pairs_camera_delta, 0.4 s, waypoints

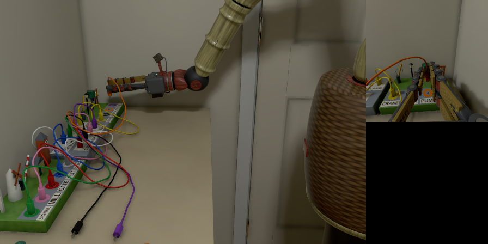R -230 -115 1202, -99 8 15, 11 -37 92, 13. Base. Camera 433, -1 -93 -36

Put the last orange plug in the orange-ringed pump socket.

position x=-7 y=+24 z=+8 rotation rx=+0.1 ry=+0.1 rz=+0.2 grip=-12 | base forward=+0 left=+0 turn_left=+0.0
